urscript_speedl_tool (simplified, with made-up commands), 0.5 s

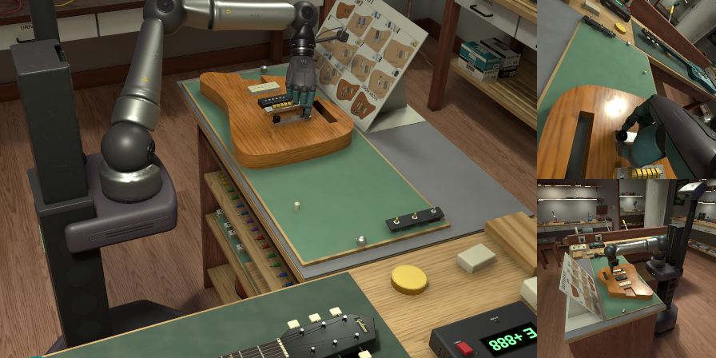R 118 892 1554, 0 100 -1, -1 -1 -100, 8, tips 14 31 124, 16 63 126, 7 45 63, -10 43 56, -22 41 51. Base. Camera 1831, 1 58 81, 100 -2 0

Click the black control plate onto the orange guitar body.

speedl(in_tool([0.001, 0.000, -0.027, 0.00, 0.00, 0.00]), a=5)
rq_move(221)
set_thumb([0.001, -0.002, 0.000])
set_index([-0.002, 0.002, 0.000])
set_middle([-0.001, 0.000, 0.015])
set_ring([0.000, -0.004, 0.012])
set_little([0.000, -0.003, 0.011])
set_base([0.000, 0.000, 0.000])
